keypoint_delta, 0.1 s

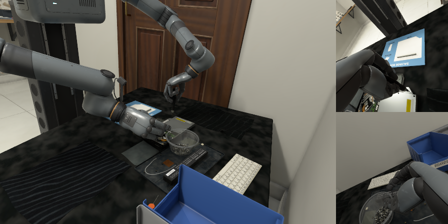R 8 333 572, 72 50 48, 55 -1 -83, 8, tips 17 29 123, 25 63 125, 6 44 75, -13 40 66. L 53 349 858, -1 100 -3, 100 1 0, 8, tips 17 -34 123, 25 -58 124, 6 -59 124, -14 -43 56. Base. Camera 960, 3 44 90, 100 -7 0

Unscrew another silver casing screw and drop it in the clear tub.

R500500500497500504502500496t499501501i500500500m500500500r500500500 L497500500494500509514500491t504464482i499519491m500519489r500500500 B500500500
